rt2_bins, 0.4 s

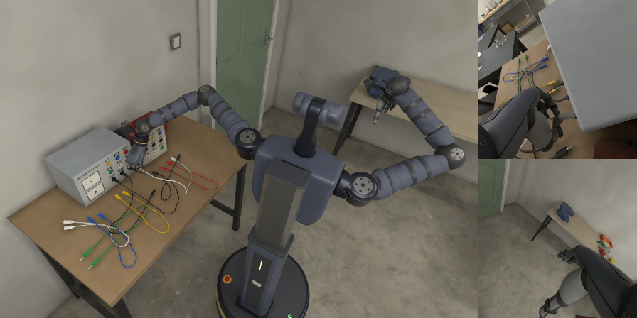R 505 -186 397, 0 0 -100, 100 0 0, 96, tips 15 -12 123, 21 106 124, 4 106 125, -13 107 122, -28 104 102. L -99 723 85, 19 13 -97, 97 10 20, 0, tips 15 -38 106, 20 -52 108, 7 -45 63, -10 -43 56, -22 -42 51. Base. Camera -773 -149 1107, 66 32 -68, 49 -87 7

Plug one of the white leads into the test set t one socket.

0 128 128 128 128 128 128 0 128 128 128 128 128 128 128 128 128 128 128 128 128 128 128 127 108 128 128 128 128 255 127 134 132 127 124 132 128 128 128 128 128 128 128 128 128 128 128 128
